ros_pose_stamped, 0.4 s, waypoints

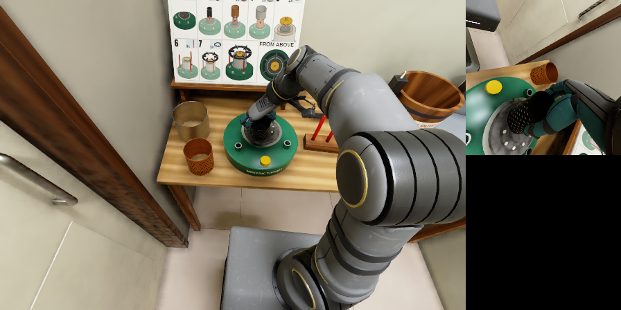R 440 132 893, 33 -10 -94, -31 93 -21, 55, tips 13 4 105, 18 72 105, 4 71 105. Base. Head 6 56. Camera 10 166 1363, 55 6 -83, 10 -99 0
pose: {position: {x: 0.4399, y: 0.1316, z: 0.8930}, orientation: {x: -0.175, y: 0.969, z: -0.081, w: 0.158}}
gripper: {position: 0.0547}
thumb: {thumb_x: 0.0130, thumb_y: 0.0042, thumb_z: 0.1051}
index: {index_x: 0.0182, index_y: 0.0717, index_z: 0.1054}
middle: {middle_x: 0.0035, middle_y: 0.0713, middle_z: 0.1052}
base: {forward: 0.0000, left: 0.0000, turn_left: 0.000}
head: {pan: 0.104, tilt: 0.985}

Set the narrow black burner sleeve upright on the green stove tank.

pose: {position: {x: 0.4405, y: 0.1312, z: 0.9131}, orientation: {x: -0.175, y: 0.969, z: -0.080, w: 0.153}}
gripper: {position: 0.0397}
thumb: {thumb_x: 0.0134, thumb_y: 0.0181, thumb_z: 0.1045}
index: {index_x: 0.0178, index_y: 0.0615, index_z: 0.1046}
middle: {middle_x: 0.0036, middle_y: 0.0651, middle_z: 0.1043}
base: {forward: 0.0000, left: 0.0001, turn_left: 0.000}
